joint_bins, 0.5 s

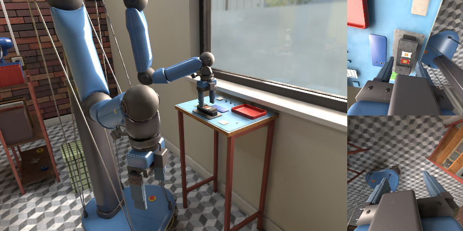R joints 32 16 98 0 -114 -32, 453 -450 111, 0 0 -100, 0 -100 0, 94. L joints 14 -3 113 0 -110 -50, 397 294 64, 0 1 -100, -59 -80 0, 61. Torso joints 737. Base. Camera 694 -839 495, -37 84 -39, 93 38 -6

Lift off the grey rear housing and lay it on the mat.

128 128 128 128 128 128 255 127 128 128 128 128 129 164 128 128 128 128
